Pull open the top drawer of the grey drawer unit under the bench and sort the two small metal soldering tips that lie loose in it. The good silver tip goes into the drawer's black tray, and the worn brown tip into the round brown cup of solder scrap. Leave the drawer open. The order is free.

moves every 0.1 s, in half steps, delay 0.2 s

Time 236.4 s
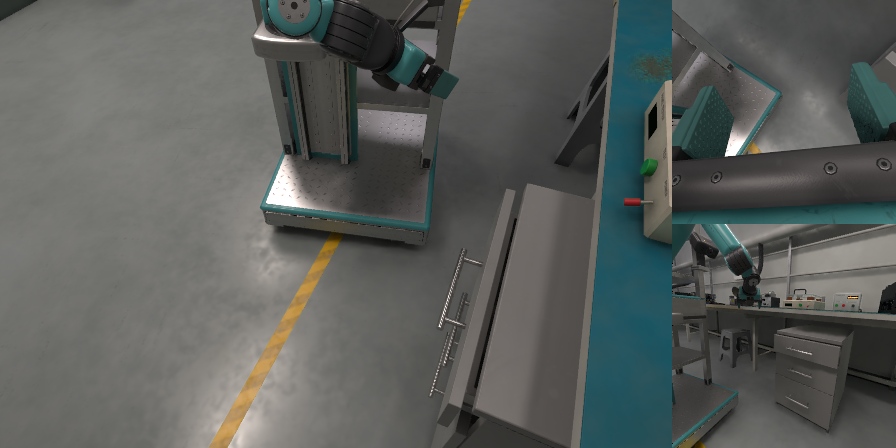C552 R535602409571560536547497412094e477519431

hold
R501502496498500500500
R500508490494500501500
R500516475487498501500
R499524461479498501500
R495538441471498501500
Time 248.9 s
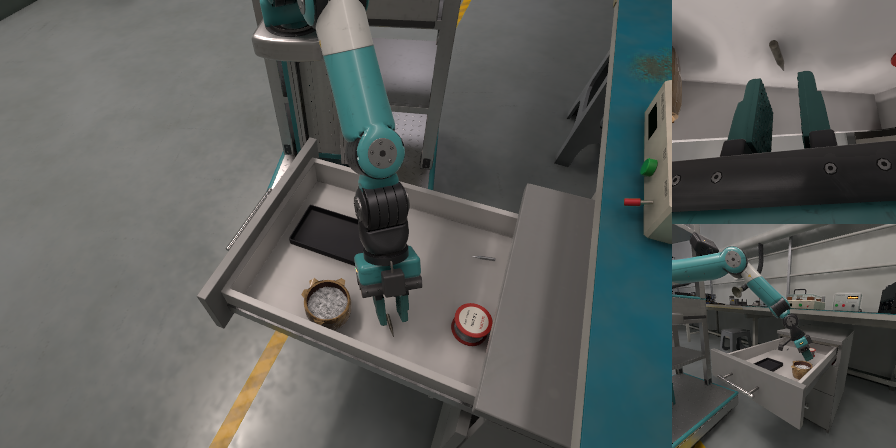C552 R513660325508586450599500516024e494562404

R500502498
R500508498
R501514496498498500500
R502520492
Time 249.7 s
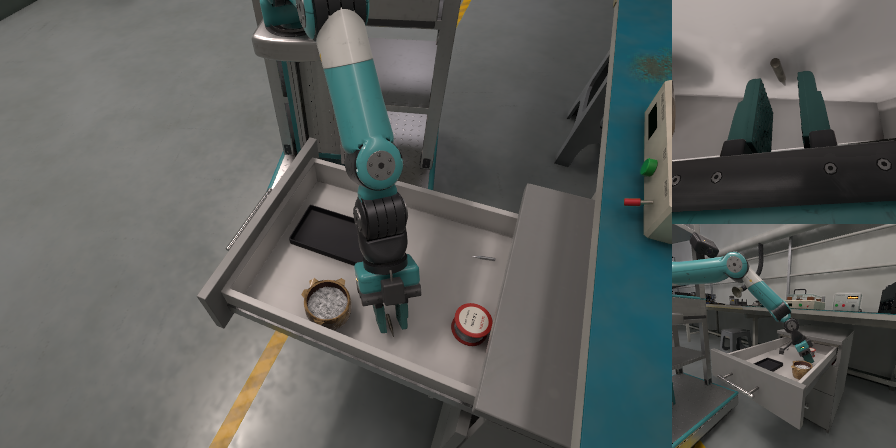C552 R513665323508586449599500517024e494568402

hold
R500500500500500500476
hold
hold
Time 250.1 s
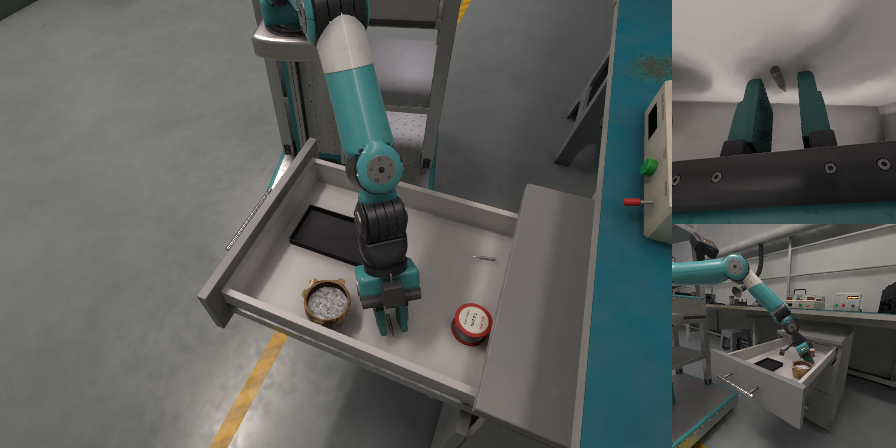C552 R513665323508586449599500517010e494568402

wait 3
R500494502
R499486506
R494474509
R489464512
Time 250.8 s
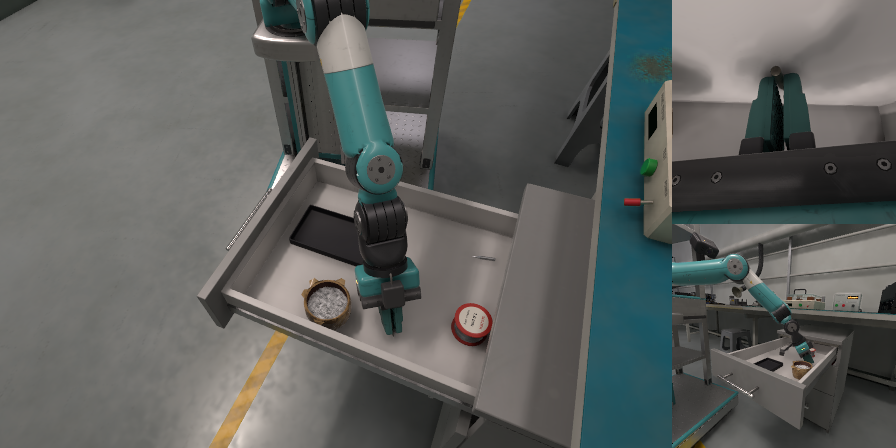C552 R513665323508586449599500517005e494567403

R477454517
R466450523
R445450524
R431458523
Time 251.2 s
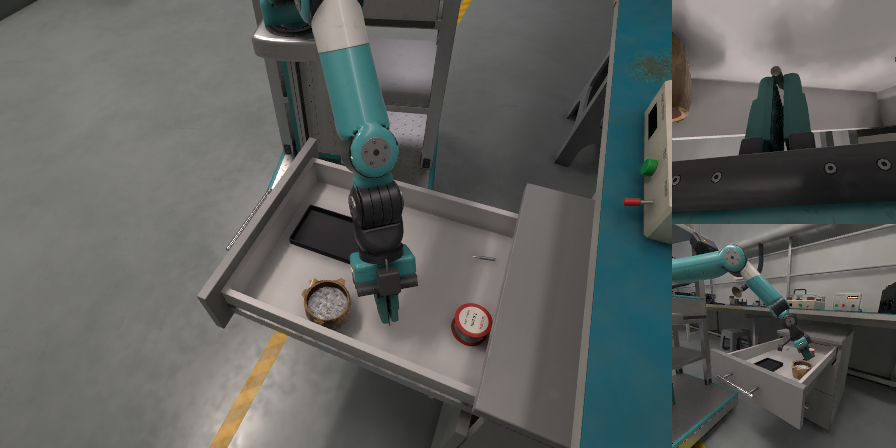C552 R508655327508585449599500517005e491556405

R426472520
R430486517
R442498511
R457506507
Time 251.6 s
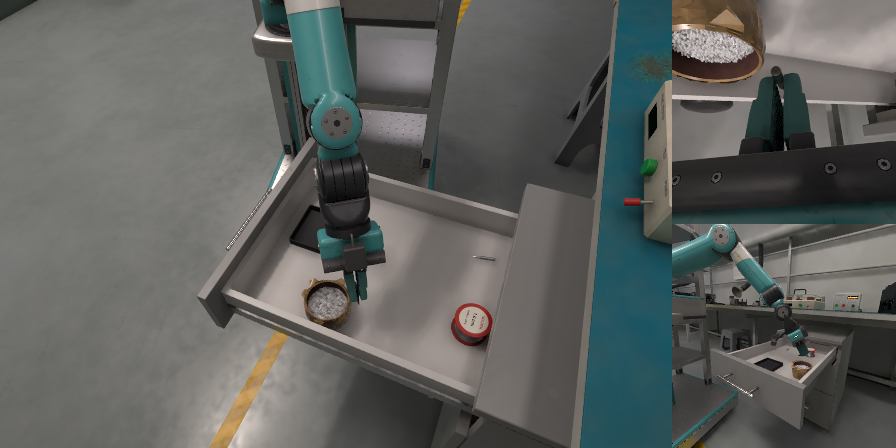C552 R494648331509586449599500517005e482547408

R473508502
R484510500
hold
hold
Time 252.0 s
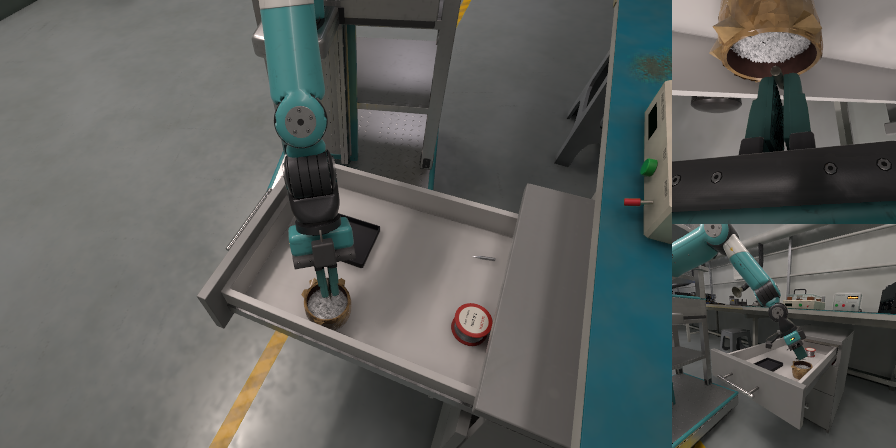C552 R487650332509586449599500517005e477547407

hold
R500506500
R500512498
R500522498
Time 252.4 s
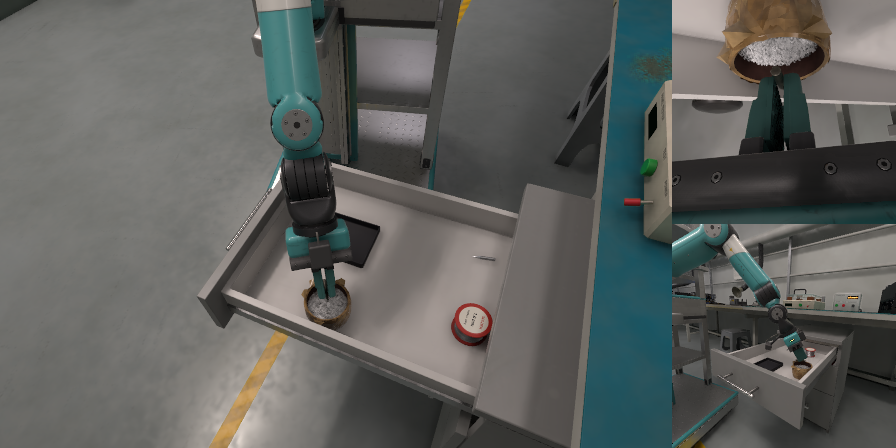C552 R487651332508586449599500517005e477547407

R501526496500502500500
R501524496
R501518496
R501512496
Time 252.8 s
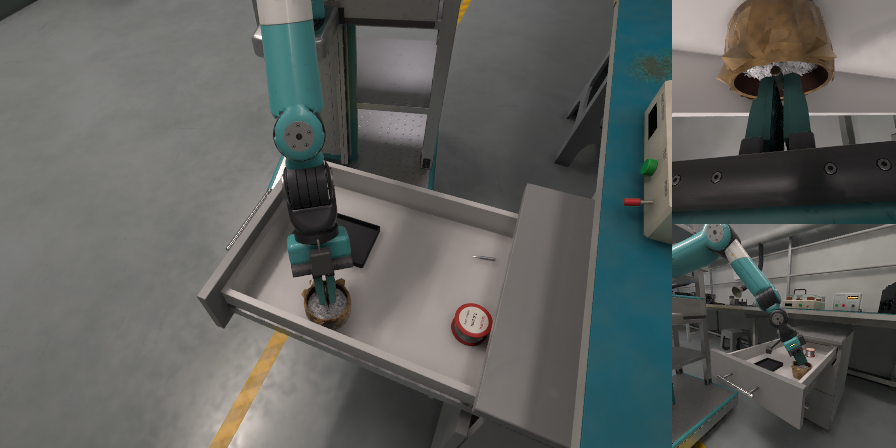C552 R487656331508586449599500516005e478552405

R500508498
hold
hold
R500500500500500500510
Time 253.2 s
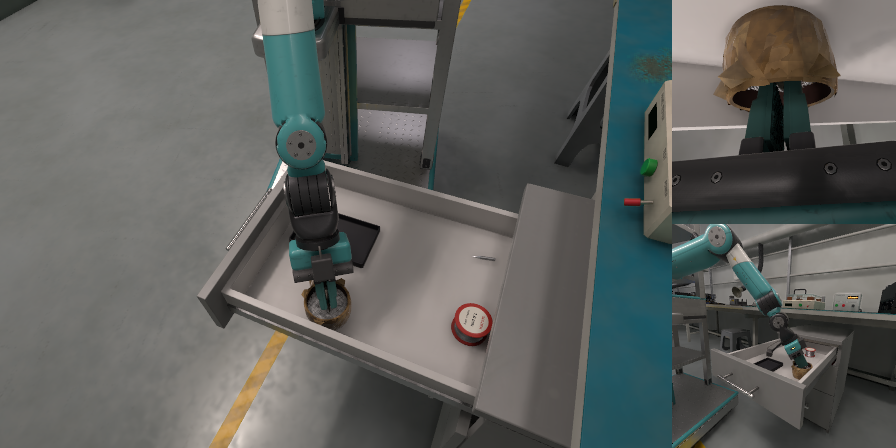C552 R487657331508586449599500516005e478553404

R500500500500500500509
hold
hold
hold
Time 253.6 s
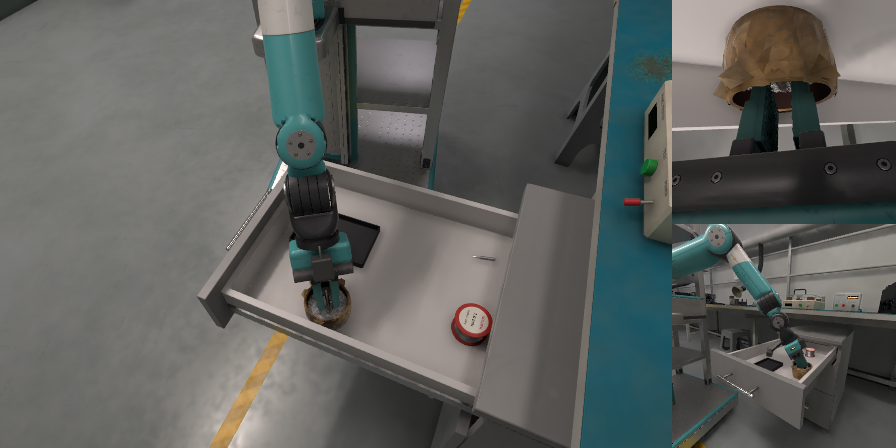C552 R487658331508586449599500516014e478553404

hold
hold
hold
hold
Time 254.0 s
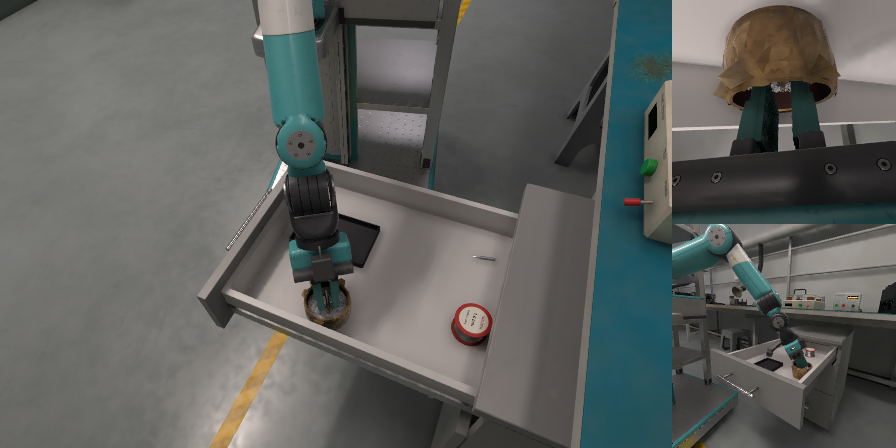C552 R487658331508586449599500516014e478553404

hold
hold
hold
hold
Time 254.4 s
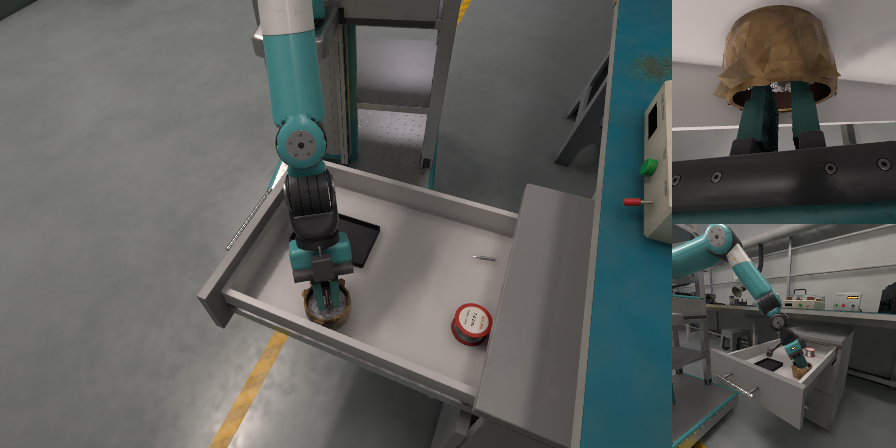C552 R487657331508586449599500516014e478553404

hold
hold
hold
hold
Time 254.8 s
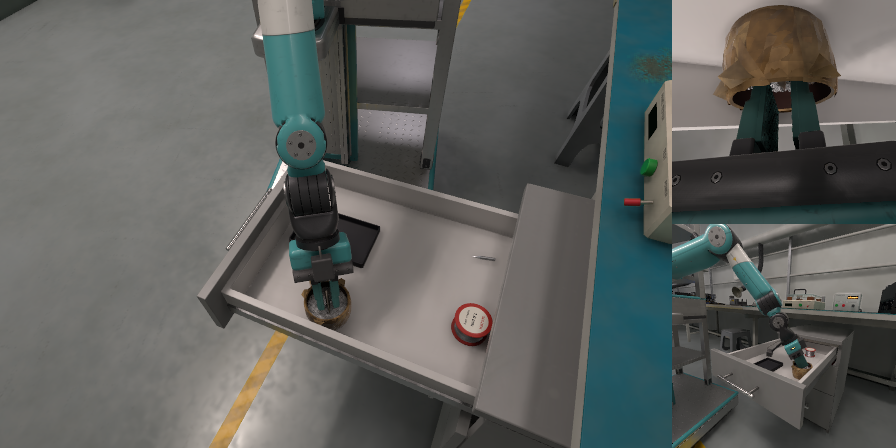C552 R487657331508586449599500516014e478553404

hold
hold
hold
hold
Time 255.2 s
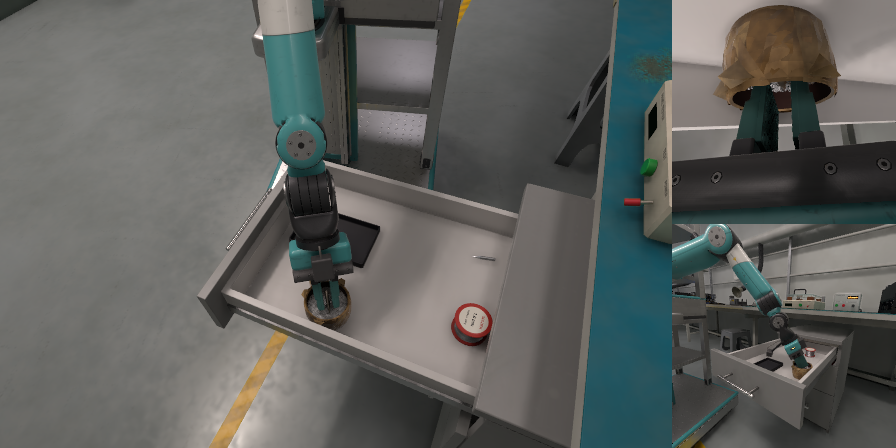C552 R487657331508586449599500516014e478553404

hold
hold
hold
hold
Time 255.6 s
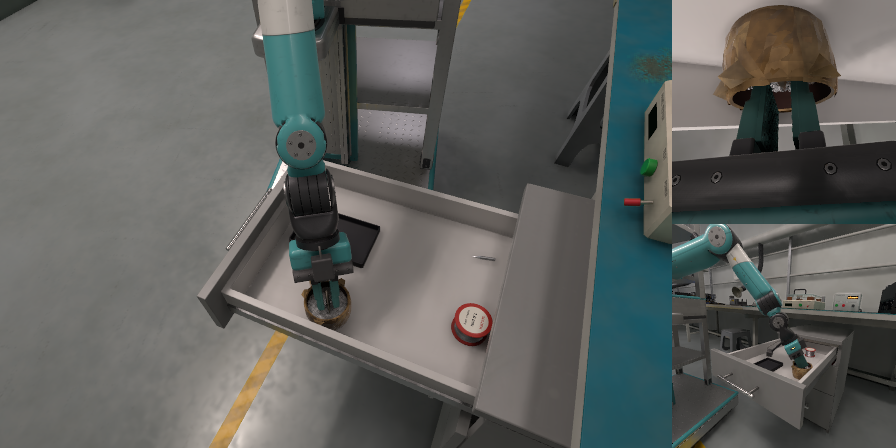C552 R487657331508586449599500516014e478553404

hold
hold
hold
hold
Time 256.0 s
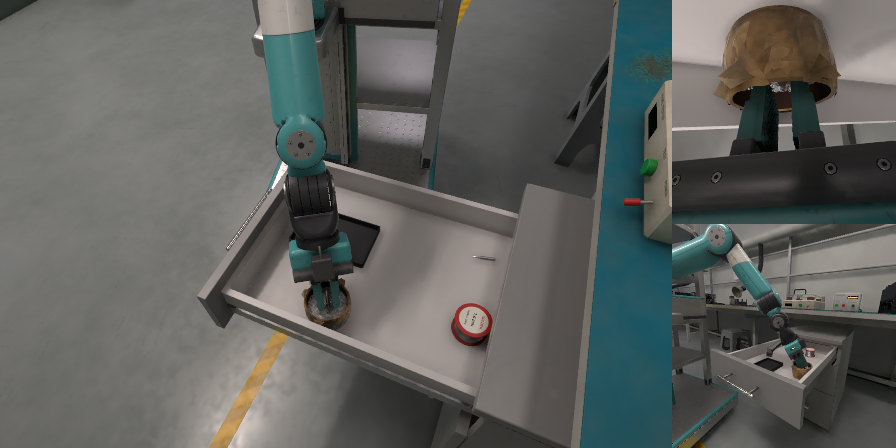C552 R487657331508586449599500516014e478553404

hold
R500492502
R505482505500502498500
R518470512504508491500
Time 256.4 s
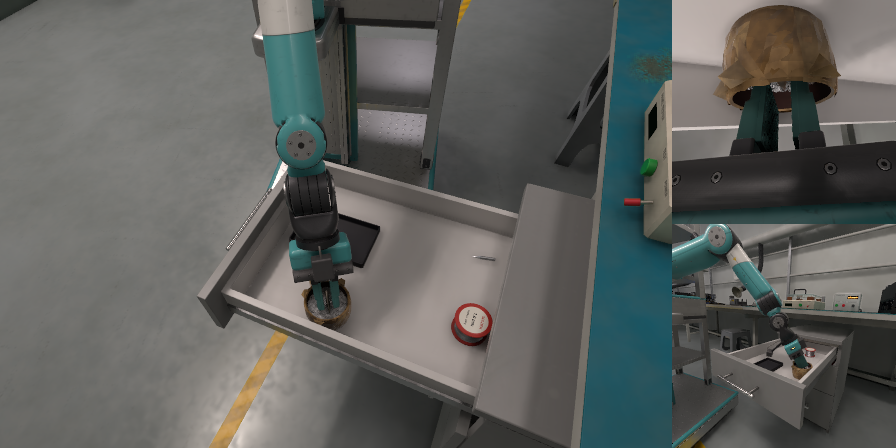C552 R487656331508586449599500516014e478553404

R532464520508518481500
R550466524511530470500
R564478527515538460500
R573486529520544457500
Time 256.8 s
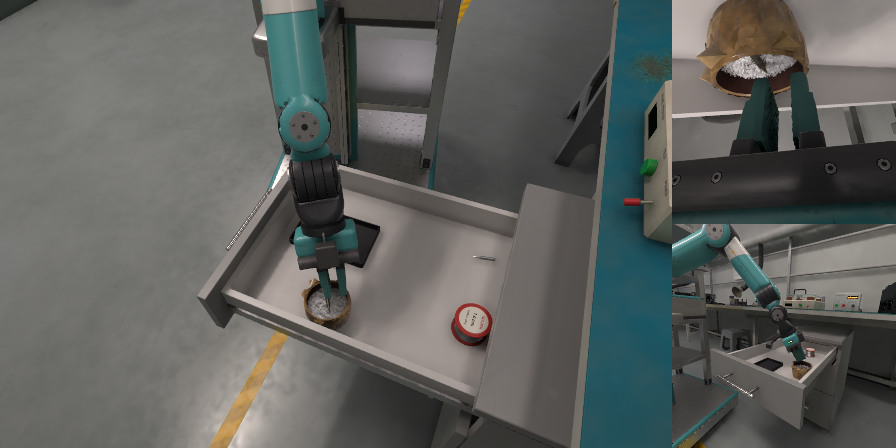C552 R493650335513587452599486503014e480546408

R575490530525546456500
R576496528526548457500
R578500526527548455510
R576504526528548457500
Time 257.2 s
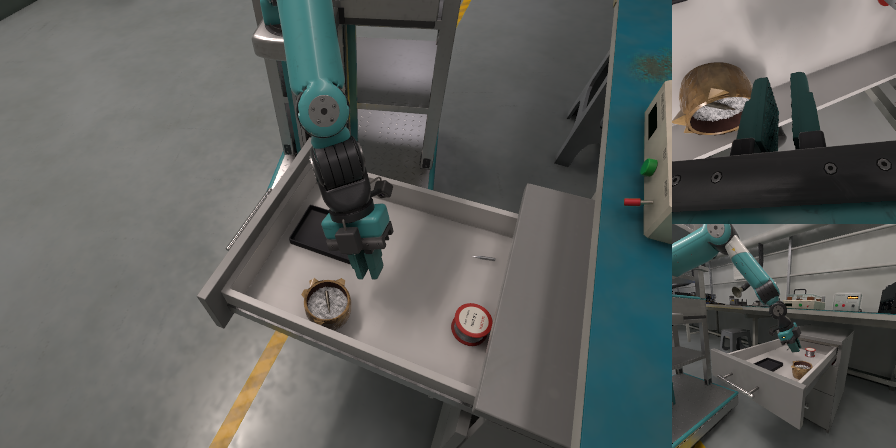C552 R512648341528588461581457461014e484544409

R578506526532548458500
R577508524534548461500
R575508524536546461500
R577510524538546462500
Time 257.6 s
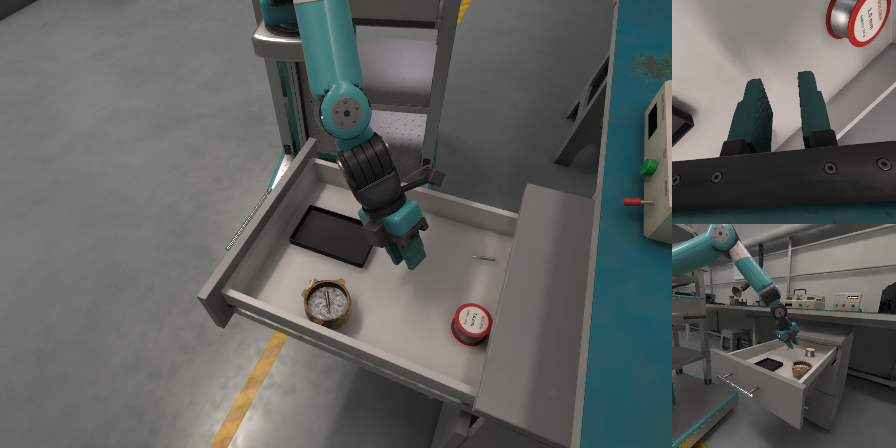C552 R526649346540586468551450430024e489547409

R575512524539546464500
R579512524543546465500
R575512524543544467500
R571514521539538472500
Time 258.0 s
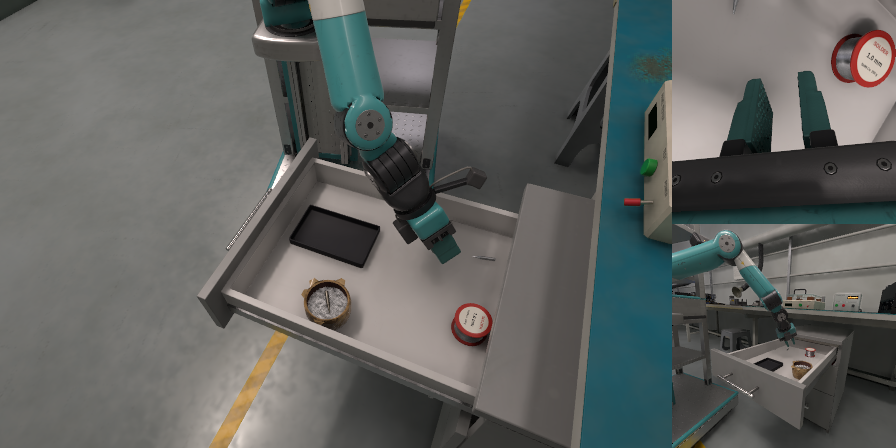C552 R543651351553581477511466407024e494553408

R564514517535532475500
R550514514529526480500
R539512511522520487500
R529510509514512491500
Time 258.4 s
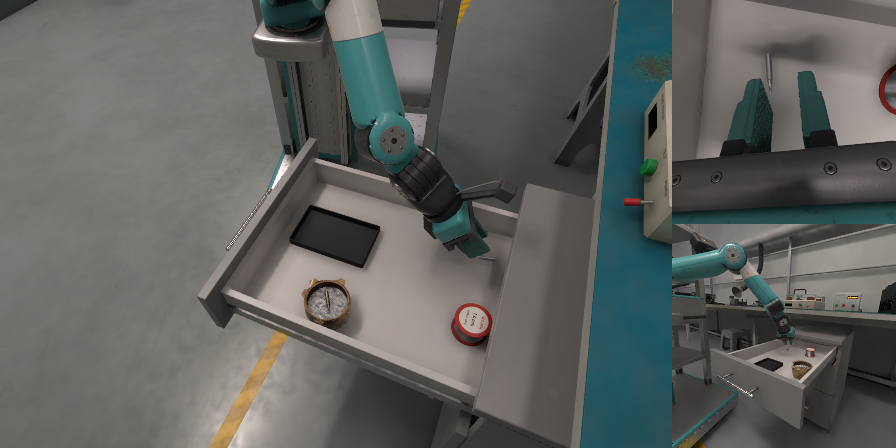C552 R557655355563576484481495402024e498560406

R519508505507506496500
hold
R502502500
hold
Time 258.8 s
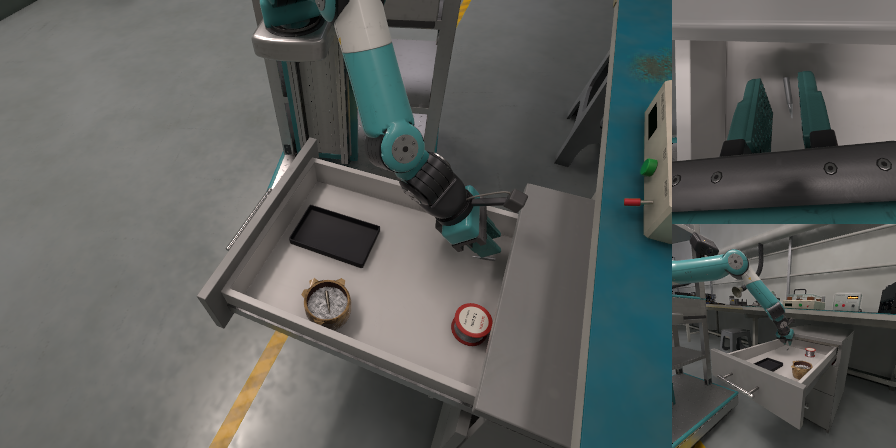C552 R561656356565575485477500403024e501562406

R500500500
R500500500
R502506499
R506512499
R511522498500498498500
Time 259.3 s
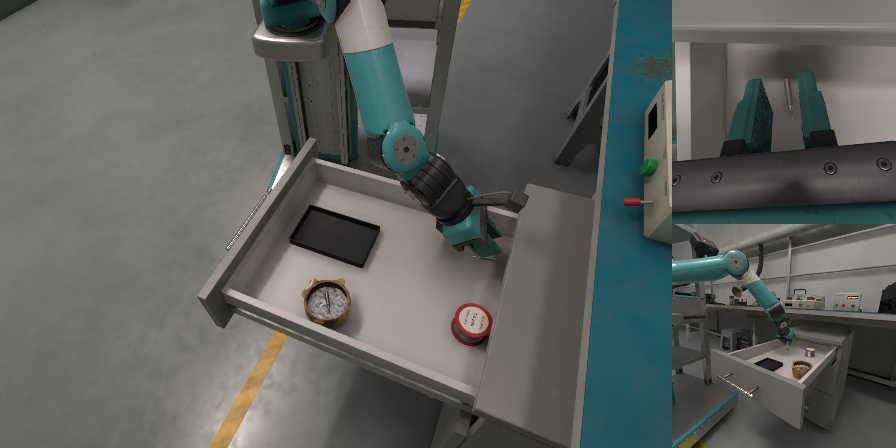C552 R561657356565574484477500403024e501563406

R515528497
R513528499500498500500
R511522498
R507514497
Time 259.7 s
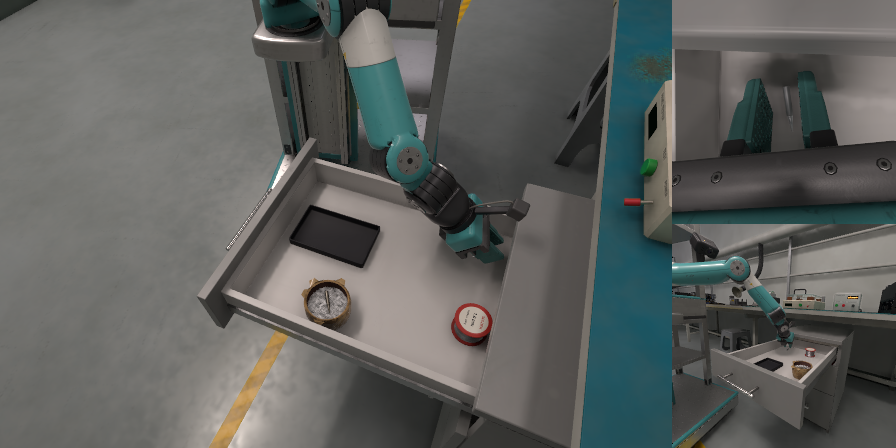C552 R564663356565574486478500402024e502569405

R504508499
R502504500
hold
hold
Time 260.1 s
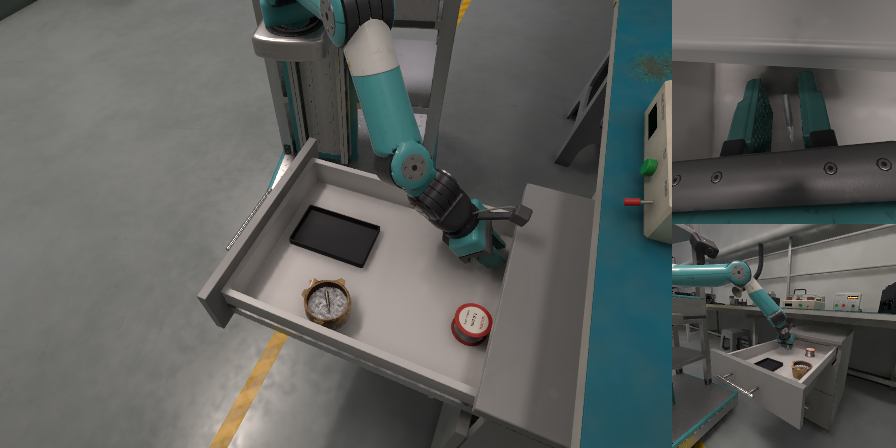C552 R565664356565574485478500402024e503571405

R498500500500500500476
hold
R500500500
hold
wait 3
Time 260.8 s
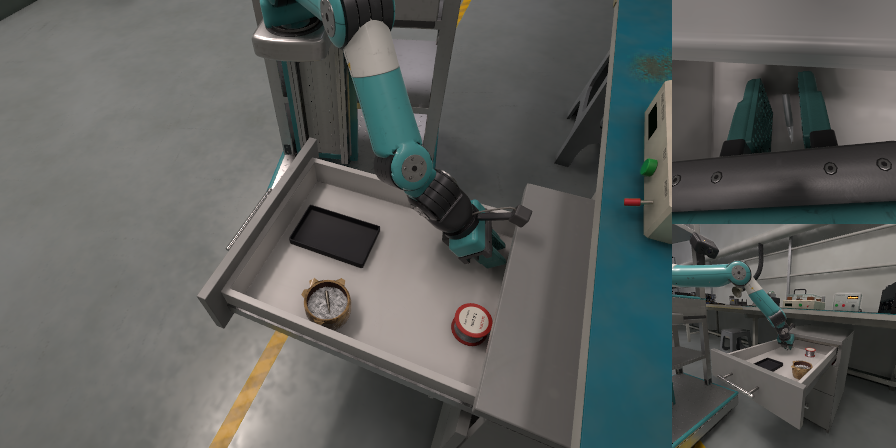C552 R565664356565574485478500402021e503571405

hold
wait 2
R494496501
R487492503500502500500
R474488506500504500500
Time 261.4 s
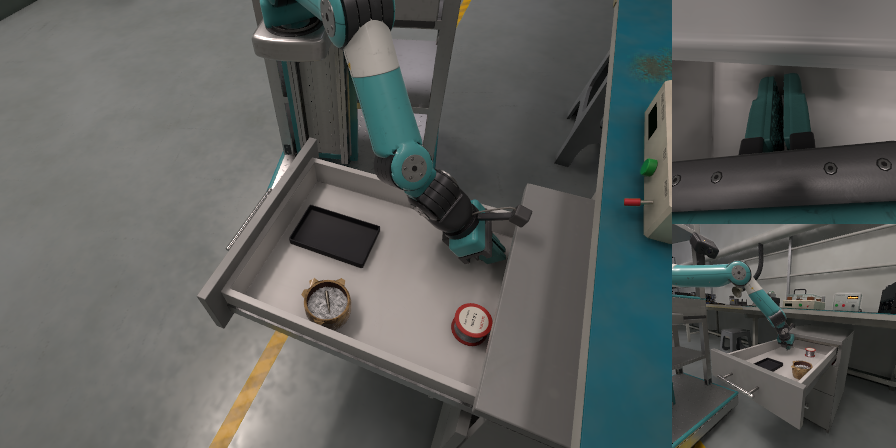C552 R564664356565574485478500402005e503571405

R459486509500506500500
R442484513501510502500
R428484516501512502500
R413482519501514502500
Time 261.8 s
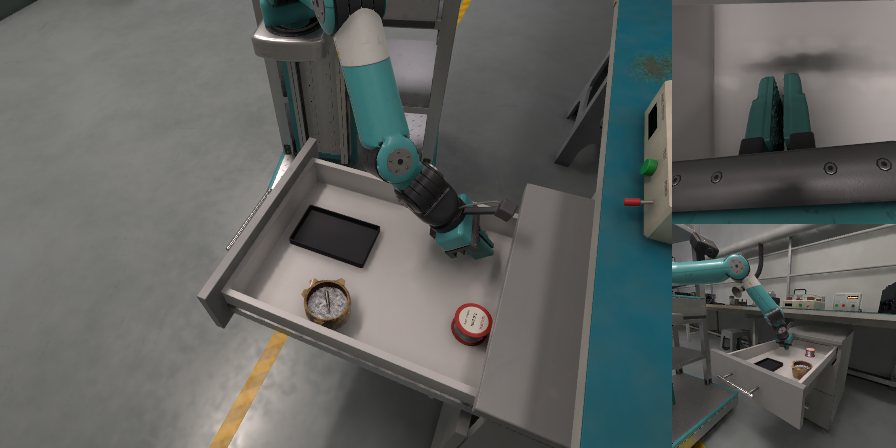C552 R555661358564575482473500404005e499564405

R405482519501516502500
R400482522500518500500
R400486522500518500500
R400488522500516500500
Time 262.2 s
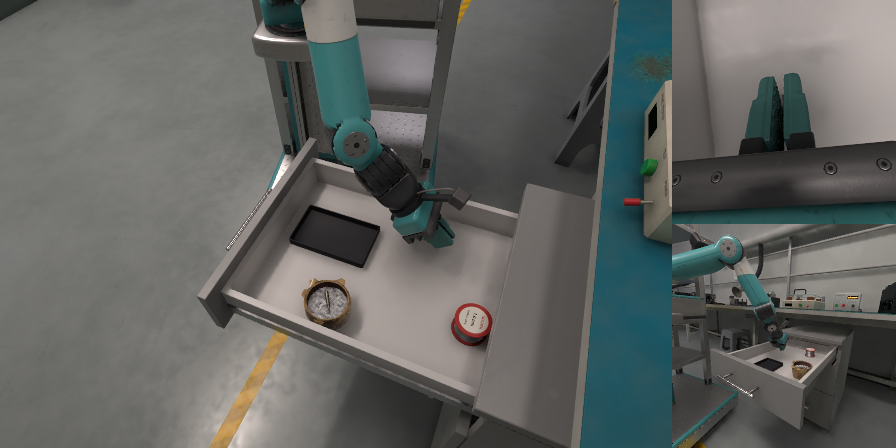C552 R536657362561575475462500408005e487553406

R400488522500516500500
R399488520500518500500
R401490520500518500500
R407494519500518500500
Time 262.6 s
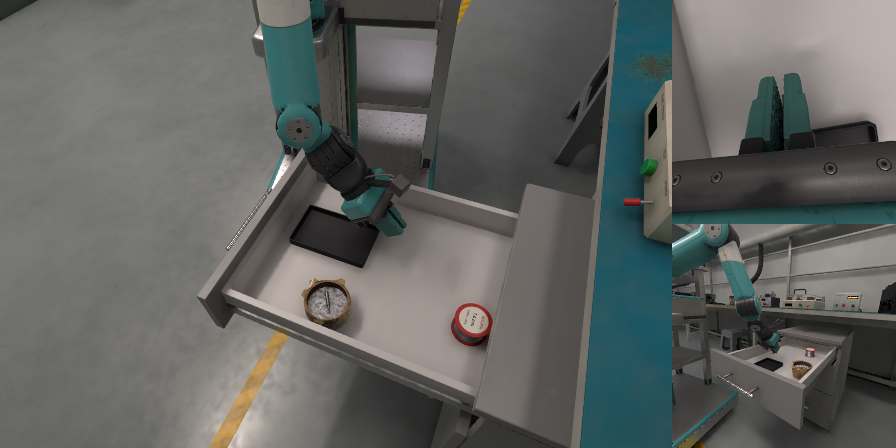C552 R514655367558575467450500413005e473547407

R418498516500516500500
R433504513500512500500
R451508509500508500500
R470510505
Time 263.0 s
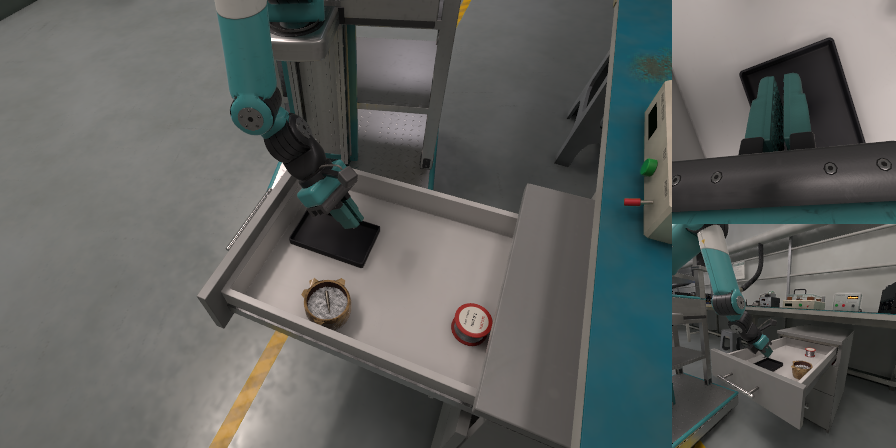C552 R496654370554575461441500420005e460545409

R485510501500502500500
R494508499
hold
hold
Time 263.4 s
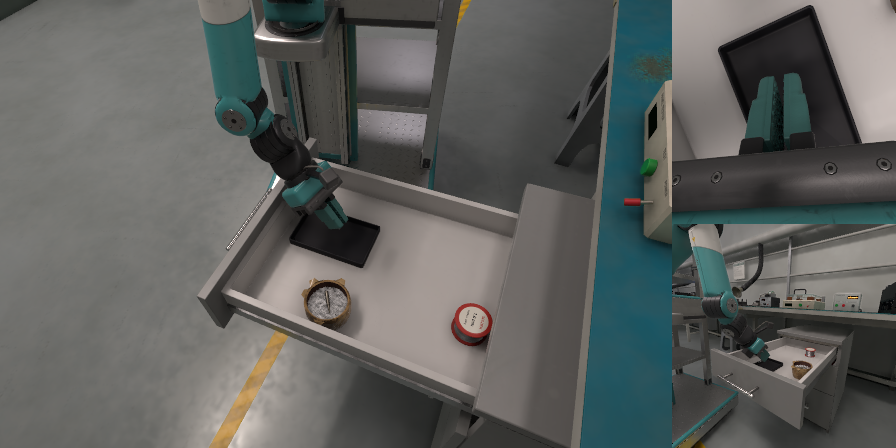C552 R492656371553575459439500421005e457546408

hold
hold
hold
hold
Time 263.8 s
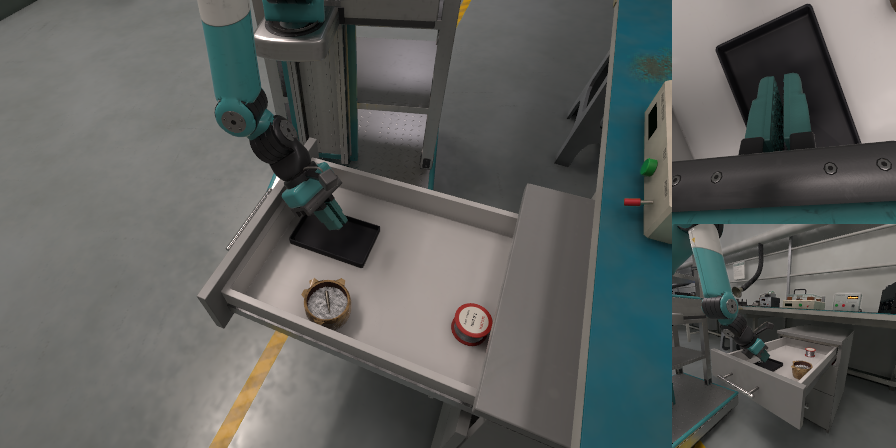C552 R492656371553575459439500421005e457546408

hold
hold
hold
R502504500
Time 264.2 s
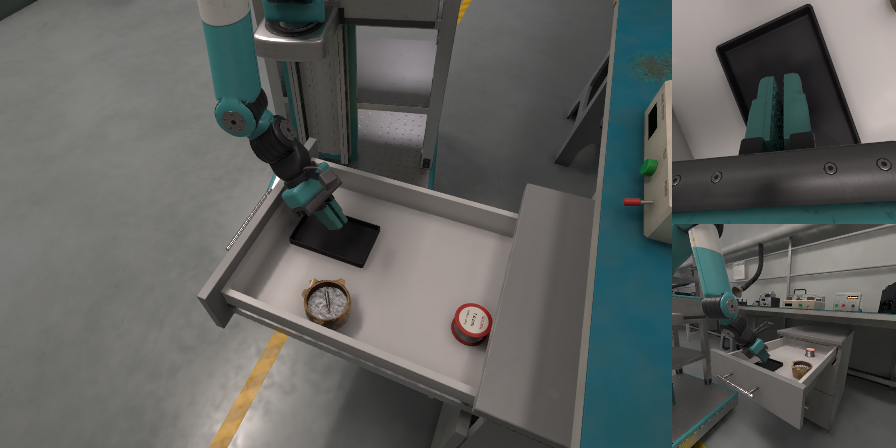C552 R492656371553575459439500421005e457546408

R502512499
R505520497
R507524497
R507522497
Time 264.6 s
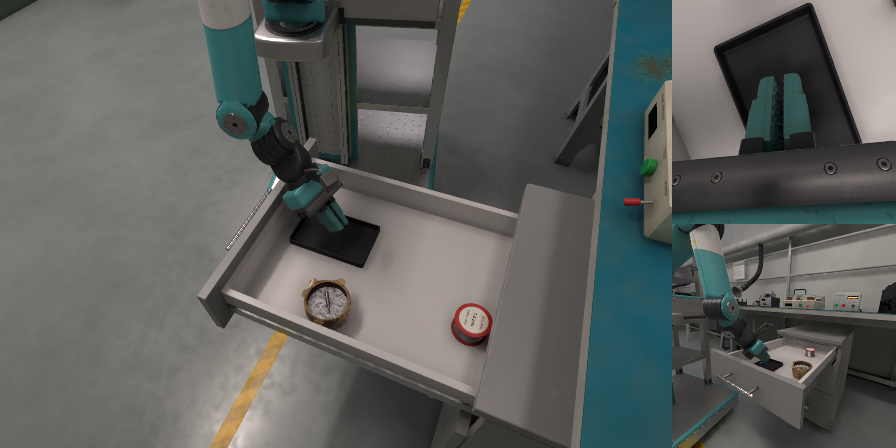C552 R492659371553575459439500421005e457548407

R505520497
R503514497
R500508498499500498500
hold
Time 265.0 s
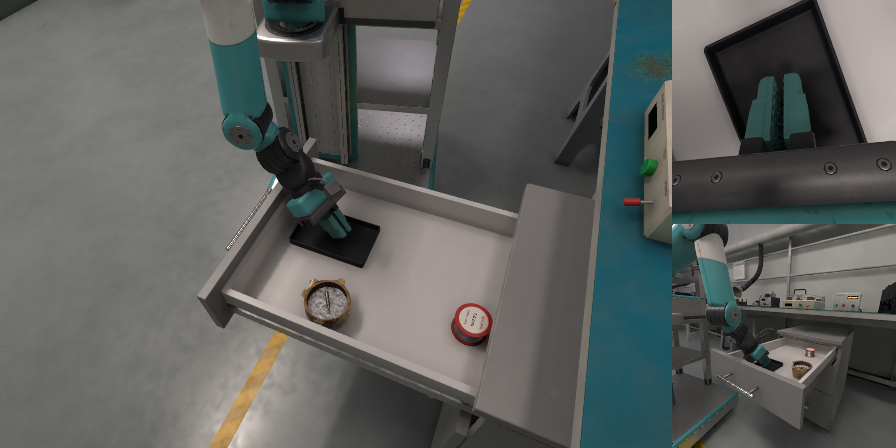C552 R493663370553575459439500421005e458552405

R500500500
hold
hold
R500500500500500500510
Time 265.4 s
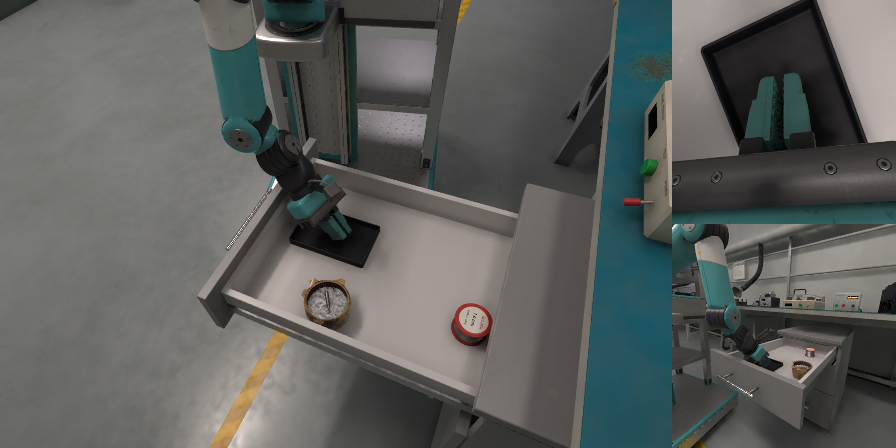C552 R493663370554574459439500421005e457553405

R500500500500500500509
hold
hold
hold
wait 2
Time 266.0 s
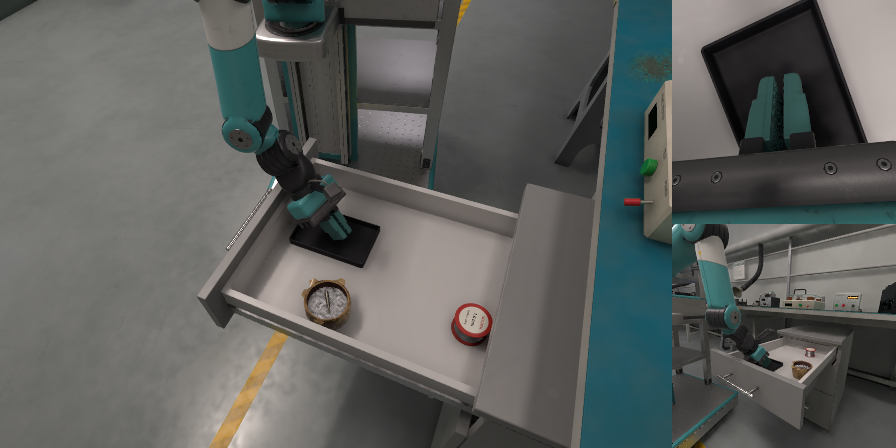C552 R493663370554574459439500421005e457553405

hold
hold
hold
R498492501
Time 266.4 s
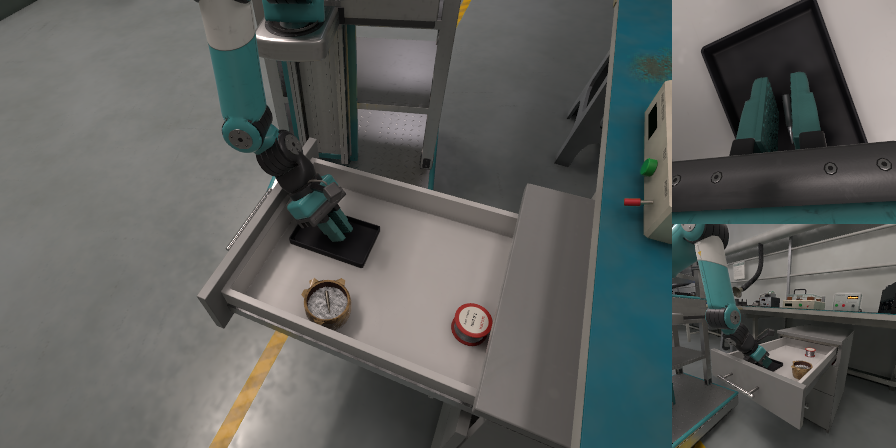C552 R493663370554574459439500421014e457553405

R495482503
R492468506
R487452511
R480434514
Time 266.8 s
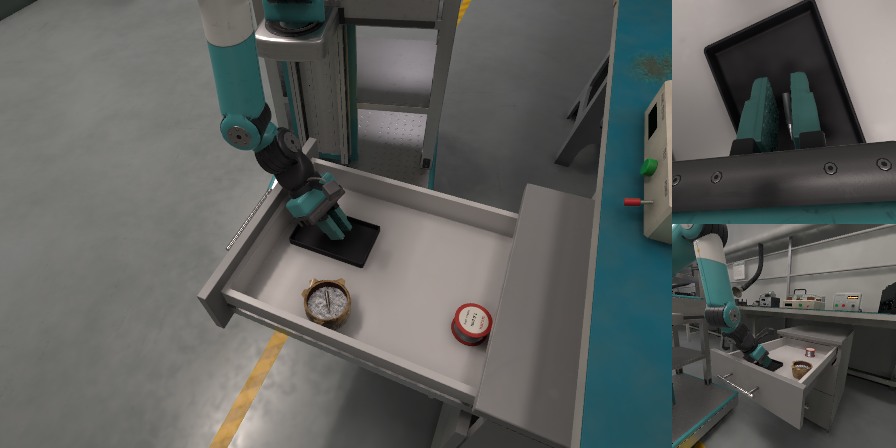C552 R493661370554574459439500421014e456550407

R477422517500500500540
R475422519500500500540
R475430519502500500540
R479444518502500500540
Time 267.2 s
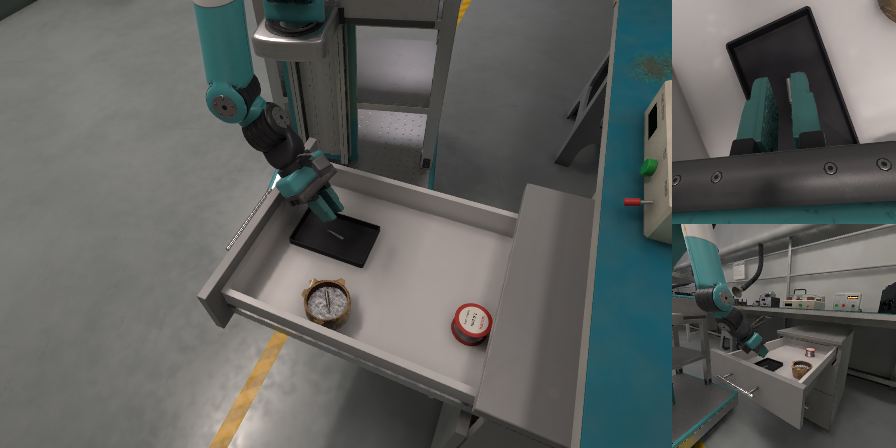C552 R488644374553574459439500421039e454536416

R484458515500500500538
R488472509
R493484504
R497492503
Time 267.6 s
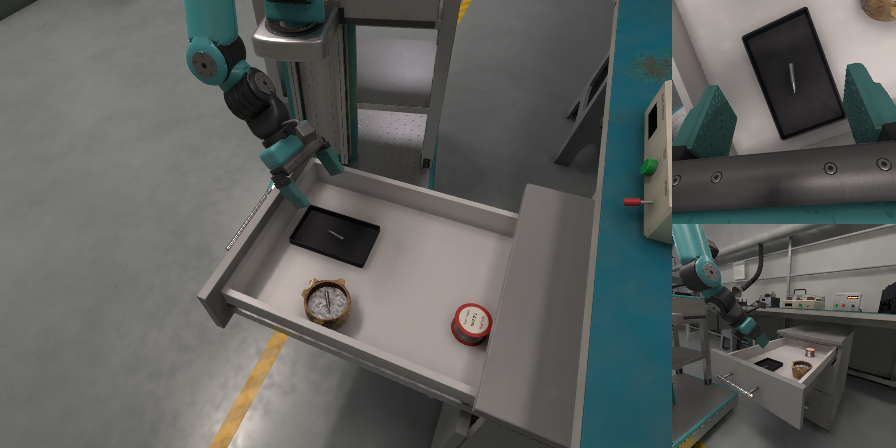C552 R484635377553574459438500421094e452527423

hold
hold
hold
hold
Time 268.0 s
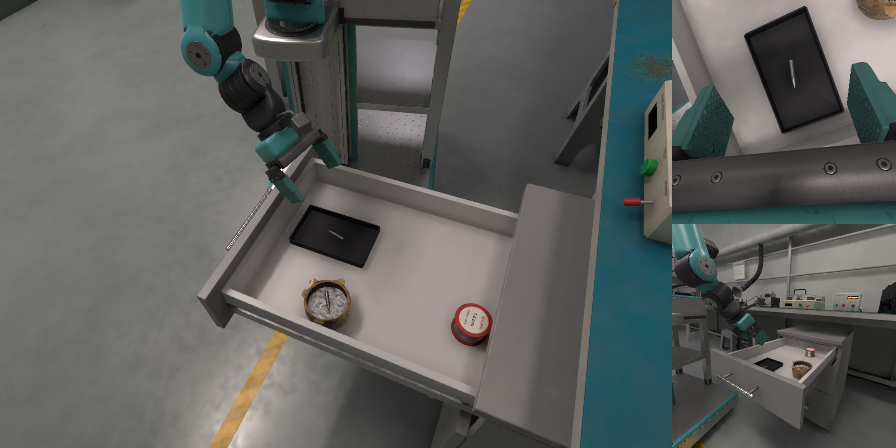C552 R484633378553574459439500421094e452526424

hold
hold
hold
hold
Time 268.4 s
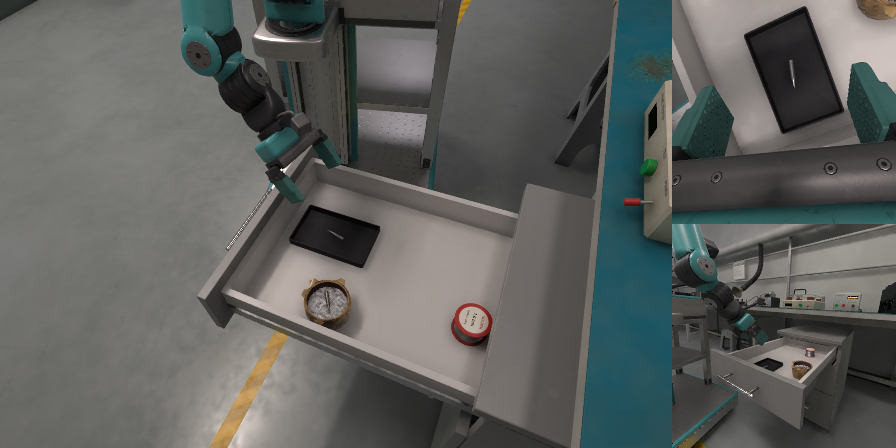C552 R484633378553574459439500421094e452526424

hold
hold
hold
hold
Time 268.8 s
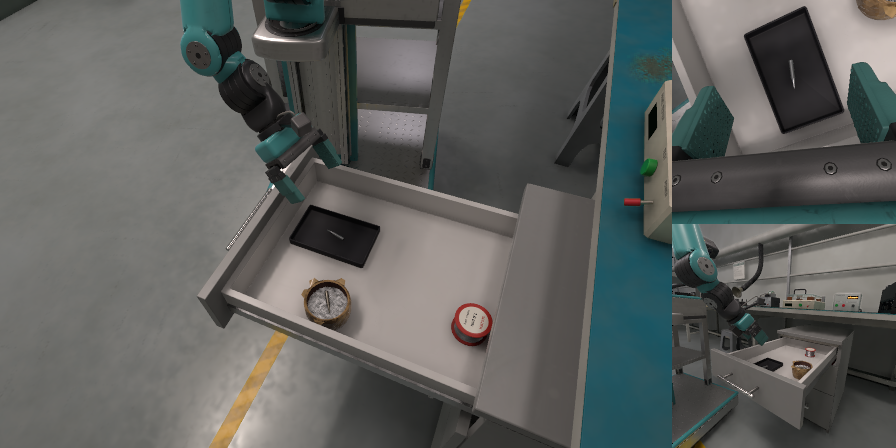C552 R484633378553574459439500421094e452526424

done
